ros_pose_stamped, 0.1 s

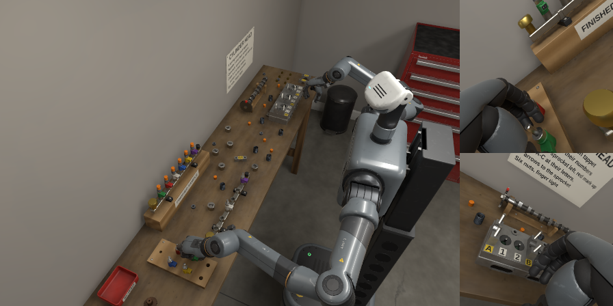R 342 -522 160, 1 1 -100, 92 -40 0, 36, tips 17 21 123, 26 73 125, 6 73 124, -13 40 66. L 560 429 56, 12 0 -99, -99 3 -12, 39, tips 17 -19 124, 26 -74 125, 6 -74 125, -13 -40 67. Base. Camera 211 963 1194, 26 -66 -71, -93 -36 0
right_pose: {position: {x: 0.3422, y: -0.5221, z: 0.1603}, orientation: {x: -0.836, y: -0.548, z: -0.006, w: 0.004}}
right_gripper: {position: 0.0362}
right_thumb: {thumb_x: 0.0166, thumb_y: 0.0205, thumb_z: 0.1234}
right_index: {index_x: 0.0259, index_y: 0.0731, index_z: 0.1247}
right_middle: {middle_x: 0.0056, middle_y: 0.0734, middle_z: 0.1244}
right_ring: {ring_x: -0.0131, ring_y: 0.0402, ring_z: 0.0665}
left_pose: {position: {x: 0.5601, y: 0.4289, z: 0.0556}, orientation: {x: -0.695, y: 0.717, z: -0.043, w: 0.042}}
left_gripper: {position: 0.0392}
left_thumb: {thumb_x: 0.0168, thumb_y: -0.0188, thumb_z: 0.1237}
left_index: {index_x: 0.0260, index_y: -0.0745, index_z: 0.1251}
left_middle: {middle_x: 0.0056, middle_y: -0.0744, middle_z: 0.1248}
left_ring: {ring_x: -0.0131, ring_y: -0.0403, ring_z: 0.0665}
base: {forward: 0.0000, left: 0.0000, turn_left: 0.000}

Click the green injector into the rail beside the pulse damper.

right_pose: {position: {x: 0.3418, y: -0.5224, z: 0.1601}, orientation: {x: -0.836, y: -0.548, z: -0.006, w: 0.004}}
right_thumb: {thumb_x: 0.0165, thumb_y: 0.0200, thumb_z: 0.1235}
right_index: {index_x: 0.0257, index_y: 0.0725, index_z: 0.1247}
right_middle: {middle_x: 0.0056, middle_y: 0.0740, middle_z: 0.1244}
right_ring: {ring_x: -0.0132, ring_y: 0.0401, ring_z: 0.0666}
left_pose: {position: {x: 0.5592, y: 0.4286, z: 0.0405}, orientation: {x: -0.695, y: 0.717, z: -0.044, w: 0.044}}
left_thumb: {thumb_x: 0.0174, thumb_y: -0.0193, thumb_z: 0.1240}
left_index: {index_x: 0.0265, index_y: -0.0745, index_z: 0.1251}
left_ring: {ring_x: -0.0133, ring_y: -0.0405, ring_z: 0.0664}
